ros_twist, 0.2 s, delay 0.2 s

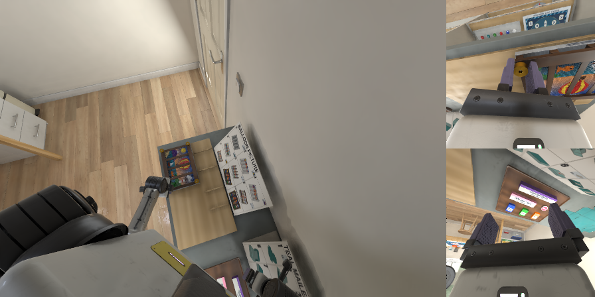R 74 -211 1077, -20 7 -98, -7 -100 -6, 94. L 133 347 878, 0 0 -100, 87 50 0, 25. Base. Camera 206 31 1796, 30 20 -93, 56 -83 0

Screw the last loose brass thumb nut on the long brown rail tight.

right_twist: {linear: {x: 0.000, y: 0.000, z: 0.000}, angular: {x: 0.00, y: 0.00, z: 0.00}}
right_gripper: {position: 0.094}
left_twist: {linear: {x: 0.003, y: 0.002, z: 0.000}, angular: {x: 0.00, y: 0.00, z: -2.12}}
left_gripper: {position: 0.000}
cmd_vel: {linear: {x: 0.000, y: 0.000}, angular: {z: 0.00}}
